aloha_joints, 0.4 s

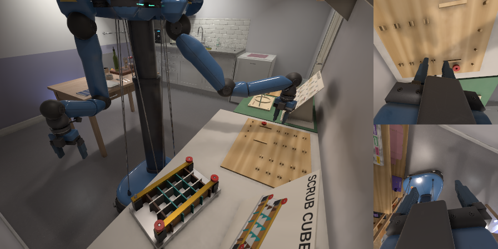R joints 4 -4 119 0 -115 -4, 395 -237 881, 0 0 -100, 0 -100 0, 94. L joints 86 37 69 0 -106 -133, 124 775 924, 1 0 -100, -74 -68 0, 37. Torso joints 701. Base. Camera 959 274 1400, -85 -1 -53, -2 100 1
[1.494, 0.637, 1.211, 0.007, -1.849, -2.319, 0.39, 0.069, -0.067, 2.081, 0.000, -2.011, -0.069, 1.00, 0.701, 0.000, 0.000, 0.000]

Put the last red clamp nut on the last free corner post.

[1.585, 0.588, 1.284, 0.003, -1.874, -2.301, 0.39, 0.069, -0.068, 2.083, 0.000, -2.011, -0.069, 1.00, 0.701, 0.000, 0.000, 0.000]
